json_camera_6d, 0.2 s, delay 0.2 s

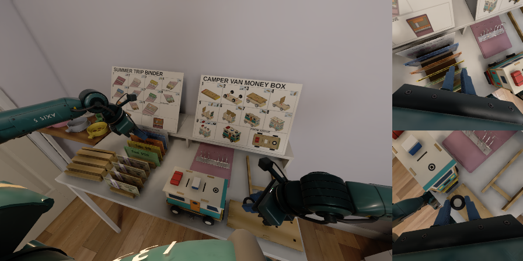R 163 215 421, -30 49 82, 73 -43 53, 33. L -216 20 571, 39 51 77, 61 48 -63, 16. Base. Head 16 39. Camera 564, 0 -78 -62
{"right": {"position": [0.163, 0.215, 0.421], "rotation": [-0.610, -0.759, 0.227, 0.732, -0.431, 0.528], "gripper": 0.033}, "left": {"position": [-0.216, 0.020, 0.571], "rotation": [0.689, -0.715, 0.118, 0.608, 0.481, -0.631], "gripper": 0.016}, "base": [0.000, 0.000, 0.000], "head": [0.283, 0.674]}

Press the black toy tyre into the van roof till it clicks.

{"right": {"position": [0.084, 0.163, 0.422], "rotation": [-0.609, -0.760, 0.225, 0.732, -0.431, 0.528], "gripper": 0.000}, "left": {"position": [-0.216, 0.019, 0.571], "rotation": [0.688, -0.716, 0.117, 0.608, 0.481, -0.632], "gripper": 0.016}, "base": [0.000, 0.000, 0.000], "head": [0.282, 0.675]}
